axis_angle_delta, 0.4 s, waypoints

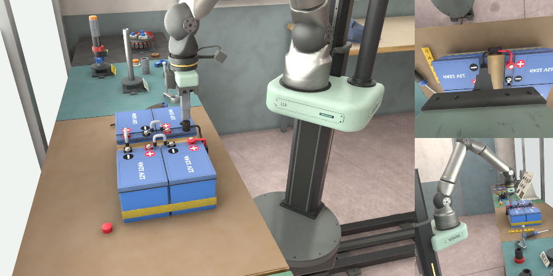R 505 -125 915, 1 0 -100, 65 76 0, 0. Camera 1133 392 1312, -70 -51 -50, -58 81 -1

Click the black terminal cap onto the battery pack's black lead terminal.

position: 0.0 0.0 -0.9
